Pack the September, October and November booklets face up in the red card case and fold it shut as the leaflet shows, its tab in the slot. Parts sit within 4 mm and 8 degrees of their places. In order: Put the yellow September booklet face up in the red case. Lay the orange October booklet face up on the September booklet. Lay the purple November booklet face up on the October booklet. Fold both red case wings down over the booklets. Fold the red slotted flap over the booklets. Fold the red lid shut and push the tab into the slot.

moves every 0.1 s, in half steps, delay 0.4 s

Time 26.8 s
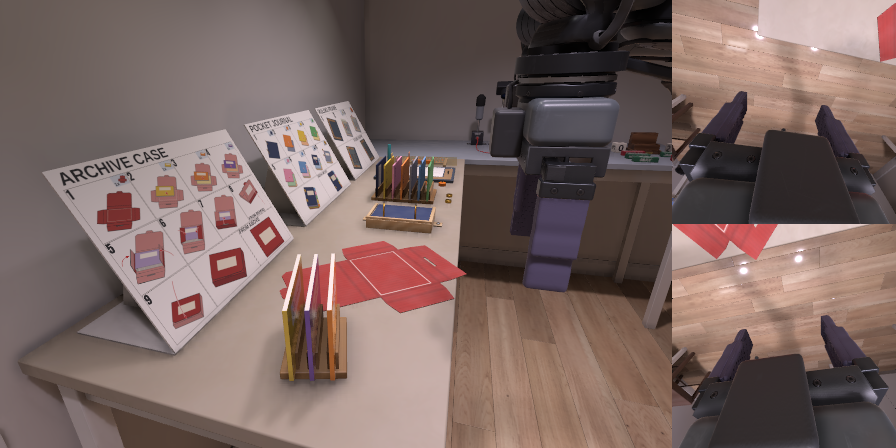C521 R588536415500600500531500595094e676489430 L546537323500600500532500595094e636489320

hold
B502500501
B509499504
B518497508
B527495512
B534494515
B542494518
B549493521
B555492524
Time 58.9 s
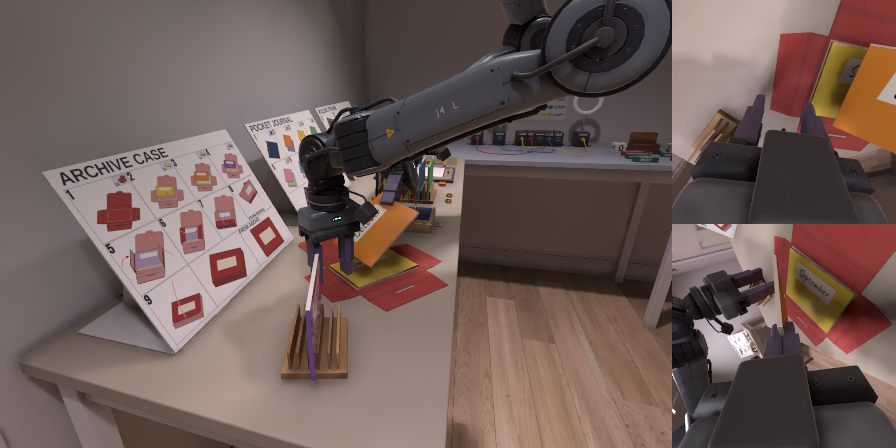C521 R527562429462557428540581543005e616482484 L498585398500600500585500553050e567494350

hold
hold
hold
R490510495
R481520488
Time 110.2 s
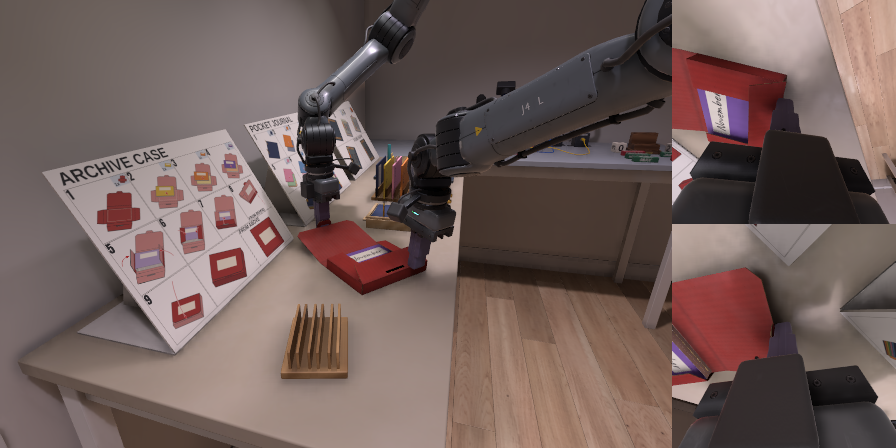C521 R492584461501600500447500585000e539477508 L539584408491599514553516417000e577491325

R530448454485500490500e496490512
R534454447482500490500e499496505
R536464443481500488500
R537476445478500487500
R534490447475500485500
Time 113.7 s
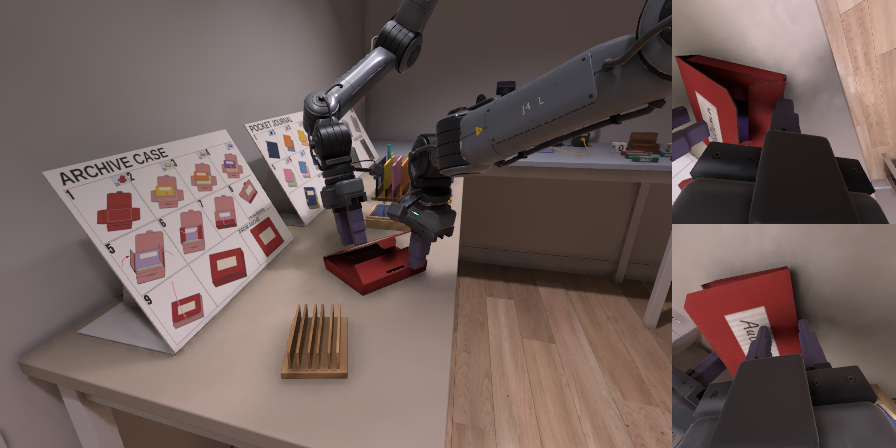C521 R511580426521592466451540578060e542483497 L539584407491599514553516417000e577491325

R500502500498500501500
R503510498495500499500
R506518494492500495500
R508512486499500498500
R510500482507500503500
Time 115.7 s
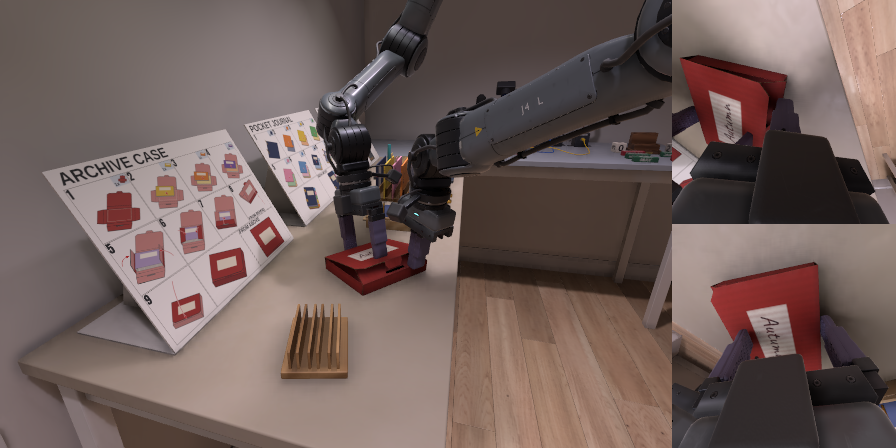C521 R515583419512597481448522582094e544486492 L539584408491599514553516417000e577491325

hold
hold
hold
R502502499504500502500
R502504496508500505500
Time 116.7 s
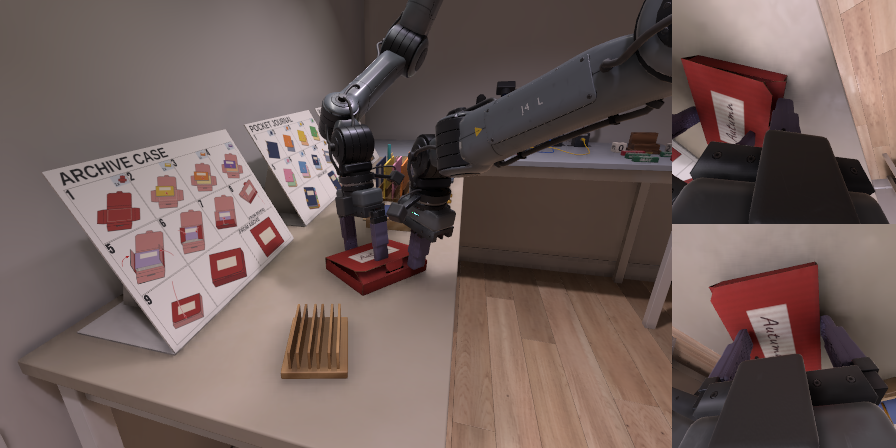C521 R516583418509599486447517583093e544486491 L539584408491599514553516417000e577492326

R504502495
R502502496503500501500
R502504499504500502500
R502504499505500504500
R500506500508502505500
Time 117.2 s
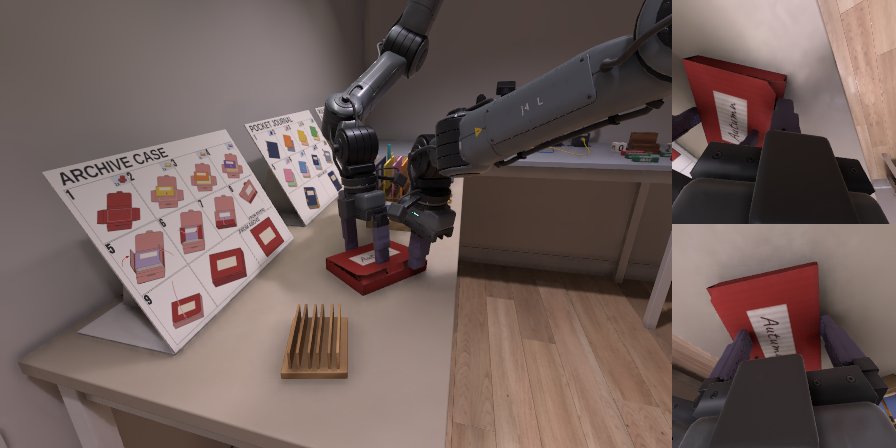C521 R516584418507599489447513584094e544486490 L539584408491599513553516417000e577492326

R502508499511500507500
R502508499511500507500
R502506499508500505500
hold
R501502502495502496500
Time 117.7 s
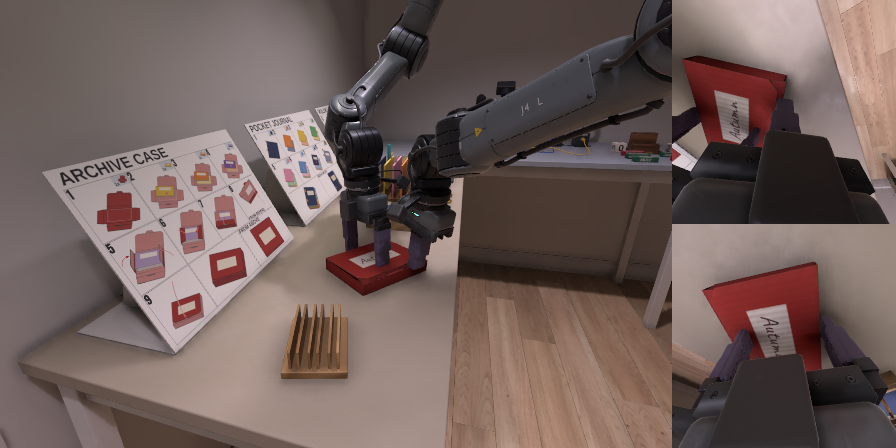C521 R516584418502600496446505584093e544487488 L539585408491599513553516417000e577492326

R501500502488502491500
R501496502484500489500
R500492500483500491500
R500494500490500495500
hold
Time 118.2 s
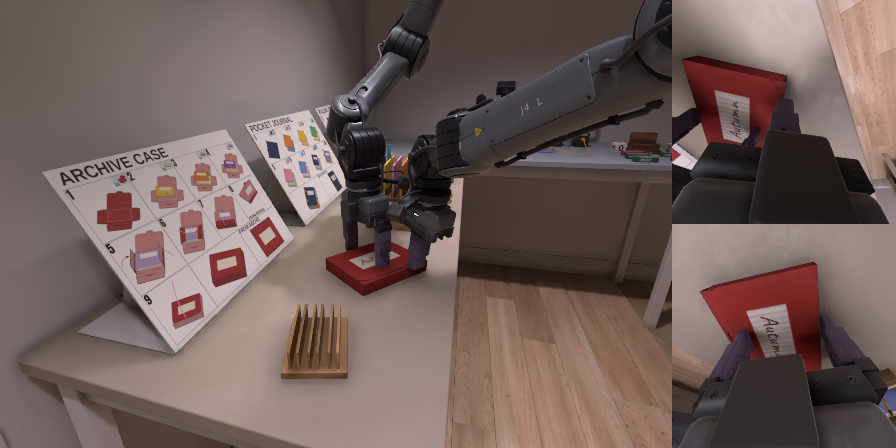C521 R516584418504600493447508584093e544487488 L539585407491599513553516417000e577492326

hold
R499482505 L505494492
R498462515 L505482485500500500540
R498454524 L502472480500500500540
R501452529 L499466475500500500540
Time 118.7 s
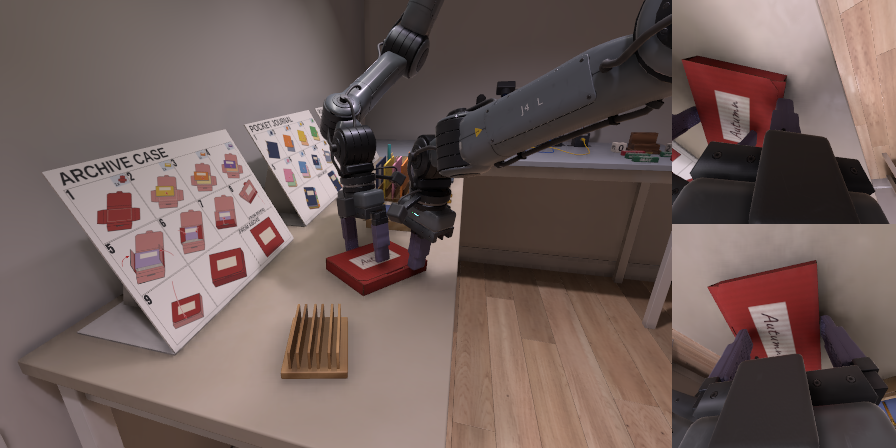C521 R516583418509599485447517583093e545486490 L539585407491599513553516417000e577492326

R505450532 L498460469500500500540
R505454532 L495454465499500498538e533490473
R502472520 L493452465
R501492506 L495456468
R500500500 L495474477
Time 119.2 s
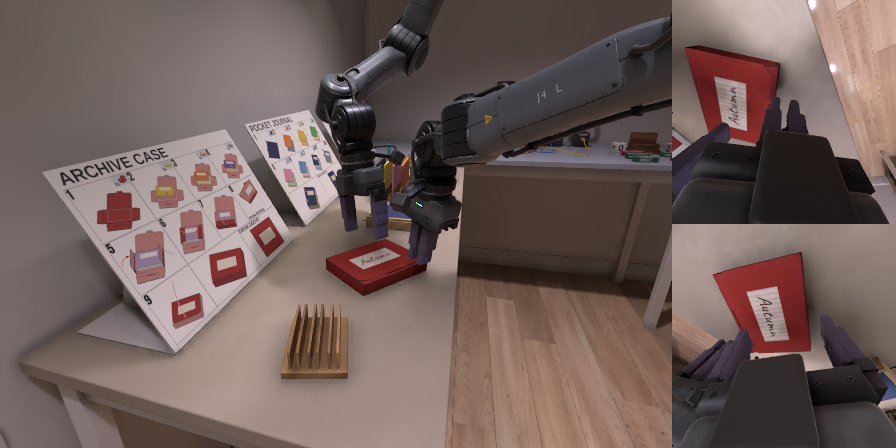C521 R517569425509599485447517583093e546484499 L539575400491599513553516417033e581489318

hold
hold
hold
hold
hold
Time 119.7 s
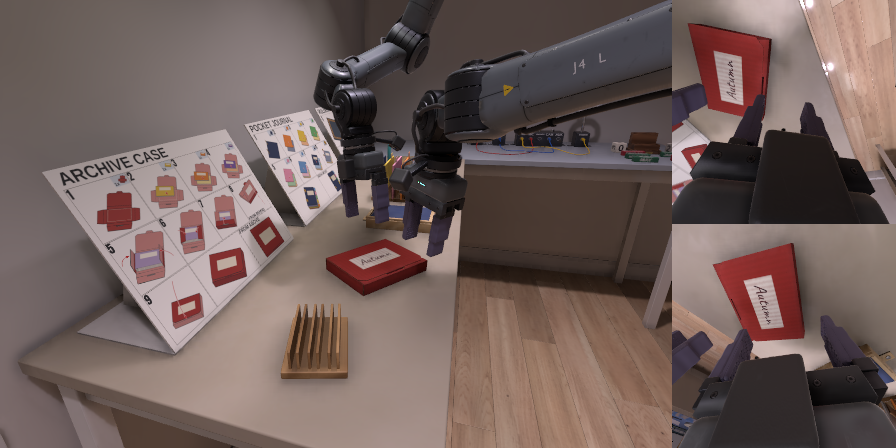C521 R517567427509599485447517583093e547484501 L538567395492599513553515417050e587487314

hold
hold
hold
hold
hold
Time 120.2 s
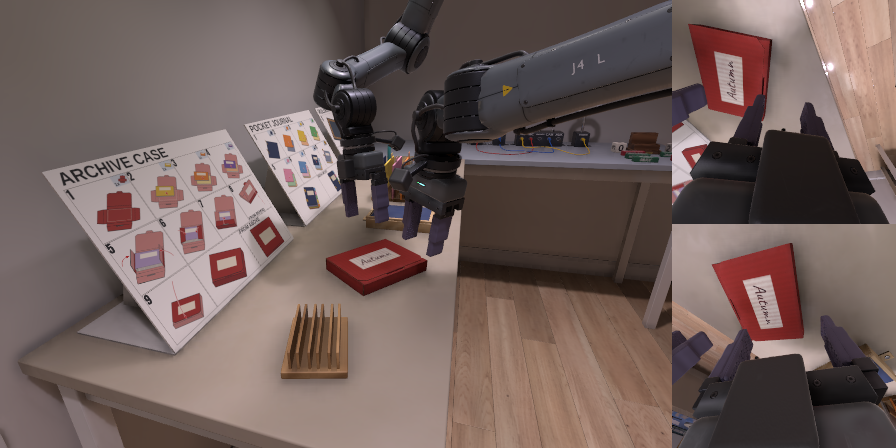C521 R517567427509599486447517583093e547483501 L538568395492599513553515417050e587487315

hold
hold
hold
hold
hold
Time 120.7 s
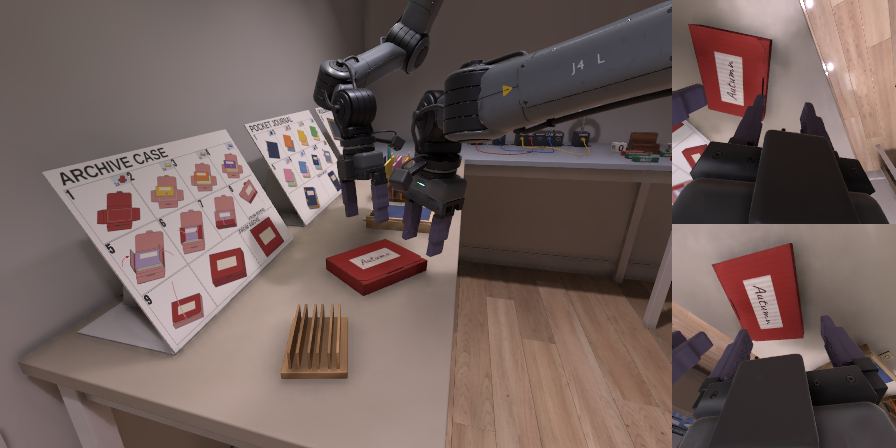C521 R517567427509599486447517583093e547483501 L538568395492599513553515417050e587488315

done
